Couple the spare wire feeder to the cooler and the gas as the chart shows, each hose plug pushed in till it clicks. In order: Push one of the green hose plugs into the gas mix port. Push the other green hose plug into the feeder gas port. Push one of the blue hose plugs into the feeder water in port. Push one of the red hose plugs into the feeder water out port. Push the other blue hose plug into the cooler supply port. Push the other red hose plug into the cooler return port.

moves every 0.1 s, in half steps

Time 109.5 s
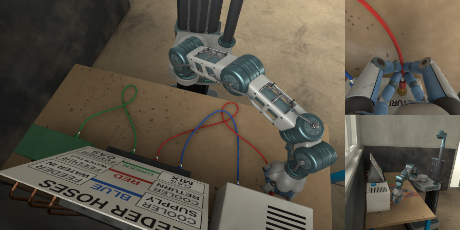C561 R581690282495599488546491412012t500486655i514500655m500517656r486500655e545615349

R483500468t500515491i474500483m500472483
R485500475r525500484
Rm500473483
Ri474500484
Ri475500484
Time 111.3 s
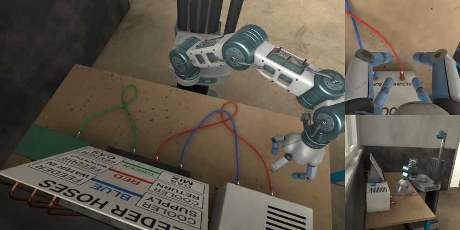C561 R586664298496599486545489411071t500455657i545500657m500545657r455500657e545598362

R512454537
R509468525
R506482516
hold
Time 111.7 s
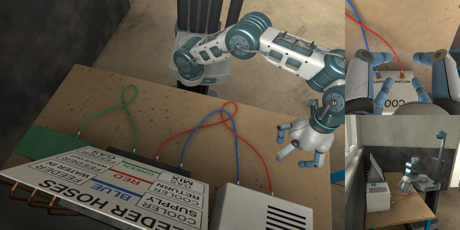C561 R588657304496599487545490411071t500455657i545500657m500545657r455500657e547593366

R500498502
hold
hold
hold
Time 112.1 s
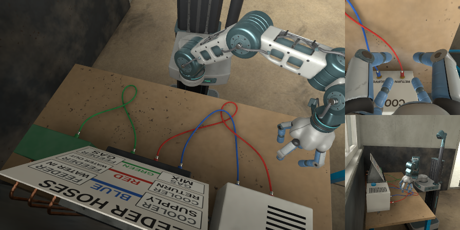C561 R589656305496599487545490411071t500455657i545500657m500545657r455500657e547593367

hold
hold
hold
hold
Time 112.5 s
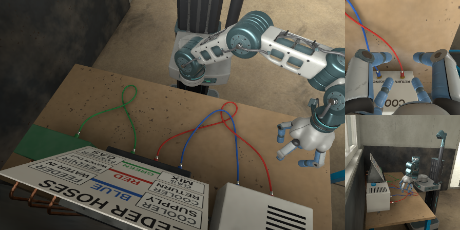C561 R588656305495599487545490411071t500455657i545500657m500545657r455500657e547593367

hold
hold
hold
hold
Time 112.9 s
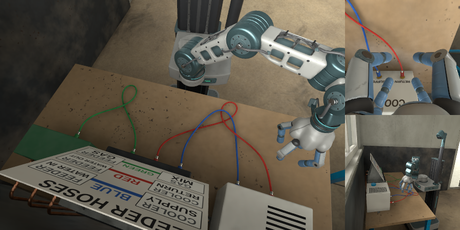C561 R588656305495599487545490411071t500455657i545500657m500545657r455500657e547593367

done
